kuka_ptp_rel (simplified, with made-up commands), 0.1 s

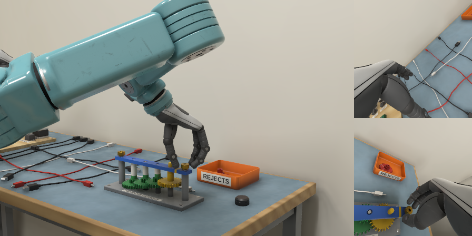R joints 133 41 -124 117 69 -81 112, 533 -242 98, 0 0 -100, 81 -59 0, 23, tips 15 27 124, 24 65 125, 6 66 125. L joints 78 63 -32 129 72 -105 51, 459 292 205, 0 0 -100, -100 0 0, 96, tips 15 12 123, 21 -106 124, 4 -106 125. Torso joints 226. Base. Camera -269 -860 375, 77 61 -17, 62 -78 -1

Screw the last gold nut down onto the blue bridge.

R: PTP_REL {A1 -1.50, A2 4.91, A3 1.72, A4 0.58, A5 -1.32, A6 6.01, A7 -13.00}
L: PTP_REL {A1 -0.26, A2 0.07, A3 -0.06, A4 0.07, A5 -0.14, A6 0.19, A7 0.02}
SET_torso({t1 1.2})
